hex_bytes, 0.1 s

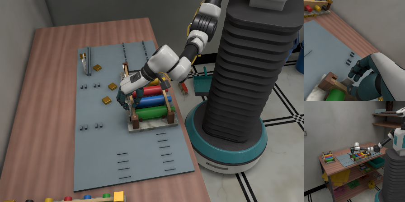R -86 698 630, -13 99 -3, -97 -13 -21, 13, tips 15 33 124, 24 60 125, 6 61 126, -10 40 66, -21 39 59. Base. Camera 1621, -1 73 68, 100 1 0

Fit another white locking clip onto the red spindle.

7428617AF8087FA800D9C800800800800800800800800800800800800800800800800800800
